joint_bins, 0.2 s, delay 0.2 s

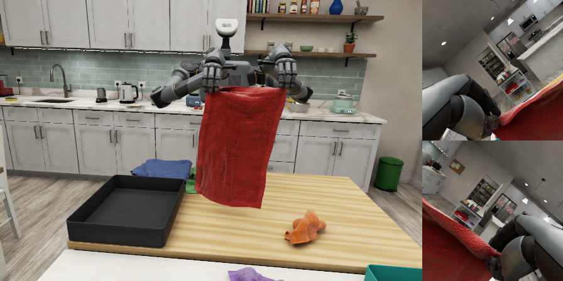R joints 53 38 -37 108 8 -88 60, 683 -132 1295, 48 -9 -87, 86 -16 49, 4, tips 17 44 120, 25 64 125, 6 64 125, -13 57 122. L joints 58 44 -36 102 26 -66 46, 724 105 1322, 50 -8 -86, -85 16 -51, 0, tips 17 -46 121, 24 -57 124, 6 -57 124, -13 -52 121. Torso joints 789. Base. Camera 1638 -246 1388, -95 11 -28, 10 99 3

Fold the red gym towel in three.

136 119 120 118 123 127 131 0 128 128 128 128 128 128 128 128 128 128 128 128 127 133 133 123 135 134 121 0 128 128 128 128 128 128 128 128 128 128 128 128 128 128 128 128
